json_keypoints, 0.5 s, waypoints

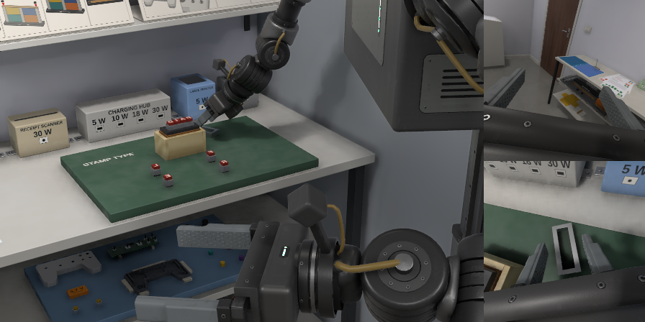R 375 -760 60, 58 -41 -71, -58 -82 1, 51. L 390 410 365, 96 -25 -7, -25 -97 1, 110. Camera 344 970 727, -3 -91 -41, -100 4 -2
{"right": {"points": [306.4, -711.0, 144.3, 396.0, -731.2, 59.3, 354.9, -789.5, 59.7]}, "left": {"points": [274.2, 440.2, 372.9, 373.5, 346.9, 365.1, 406.4, 472.7, 364.0]}}

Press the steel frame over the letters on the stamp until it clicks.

{"right": {"points": [312.6, -714.7, 125.6, 402.5, -734.2, 40.7, 361.4, -792.5, 40.5]}, "left": {"points": [274.4, 440.0, 372.9, 373.7, 346.8, 365.1, 406.6, 472.5, 363.9]}}
